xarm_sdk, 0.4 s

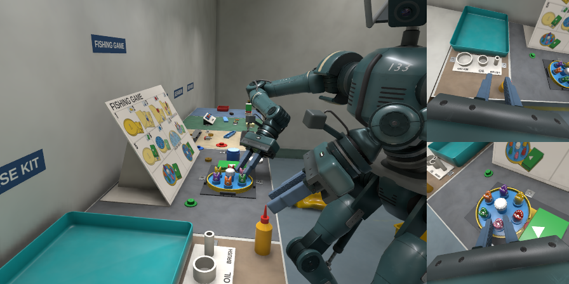R 441 -123 41, 67 27 -69, 38 -92 1, 23. L 534 224 138, 62 -39 -68, -53 -85 0, 26. Base. Camera 770 595 374, -29 -91 -30, -95 30 1
right.set_servo_cartesian([440.5, -123.0, 41.0, 179.4, -46.3, 22.9])
right.set_gripper_position(175)
left.set_servo_cartesian([534.4, 224.1, 138.1, -179.9, -47.4, -32.3])
left.set_gripper_position(203)
base.move(0.0, 0.0, 0.0)

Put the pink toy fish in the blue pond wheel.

right.set_servo_cartesian([441.0, -122.8, 40.1, 179.4, -46.0, 22.9])
right.set_gripper_position(266)
left.set_servo_cartesian([534.5, 224.0, 138.1, -179.9, -47.4, -32.3])
